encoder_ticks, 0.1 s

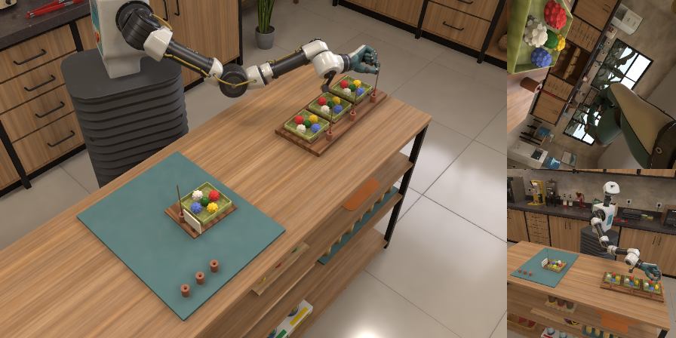R joints 56 24 60 44 -33 -108, 788 -465 166, 80 -56 -20, 58 82 2, 0, tips 18 38 106, 20 51 108, 6 45 65, -10 41 58, -22 42 52. Torso joints 256. Base. Camera -205 -1579 1095, 29 64 -71, 91 -42 0
2681,2316,2734,2545,1674,818,0,18,38,106,20,51,108,6,45,65,-10,41,58,-22,42,52,256,0,0,2048

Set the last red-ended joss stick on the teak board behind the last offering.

2674,2316,2724,2560,1686,801,0,18,41,105,20,47,106,6,45,65,-10,41,58,-21,42,52,256,0,0,2048
